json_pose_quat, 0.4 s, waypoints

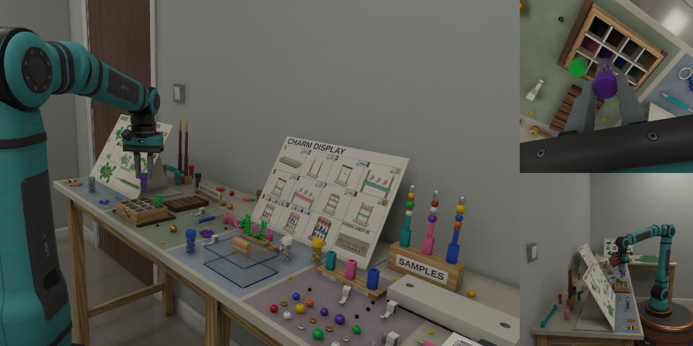R 476 294 938, 0 0 -100, -64 77 0, 24. Base. Camera -167 -714 1233, 74 63 -23, 65 -76 5
{"arm": {"position": [0.476, 0.294, 0.938], "rotation": [0.002, 0.339, -0.941, 0.001], "gripper": 0.024}, "base": [0.000, 0.000, 0.000]}

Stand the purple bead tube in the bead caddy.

{"arm": {"position": [0.476, 0.294, 0.916], "rotation": [0.002, 0.339, -0.941, 0.000], "gripper": 0.000}}
